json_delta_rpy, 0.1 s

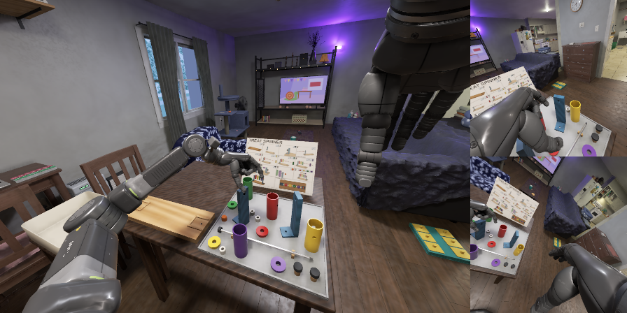R 365 58 514, 0 0 -100, 100 0 0, 96, tips 15 -12 123, 21 106 124, 4 106 125, -13 107 122, -28 104 102. L 510 335 298, 7 -53 -84, -96 21 -20, 46, tips 15 -4 124, 16 -88 125, 6 -44 74, -10 -40 66, -22 -39 60. Base. Head 39 20. Camera 114 62 607, 69 60 -41, 63 -77 -6

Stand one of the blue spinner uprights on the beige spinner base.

{"left": {"position": {"x": 13.4, "y": -4.1, "z": -3.4}, "rotation": {"roll": 1.0, "pitch": 1.2, "yaw": 3.9}}}
